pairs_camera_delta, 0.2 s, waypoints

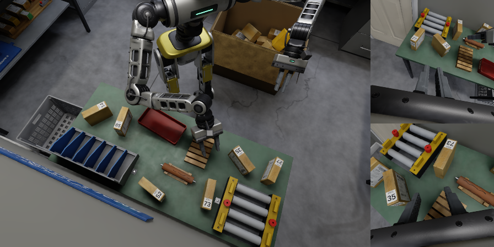R 102 108 855, 21 85 49, -92 33 -19, 50. L 373 -138 838, -21 92 34, -97 -25 7, 14. Base. Camera 987, 4 -39 -92

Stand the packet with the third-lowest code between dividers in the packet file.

R: position x=+50 y=-17 z=+8 rotation rx=+0.8 ry=-1.3 rz=-3.2 | L: position x=+0 y=+0 z=+0 | base forward=+0 left=+0 turn_left=+0.0
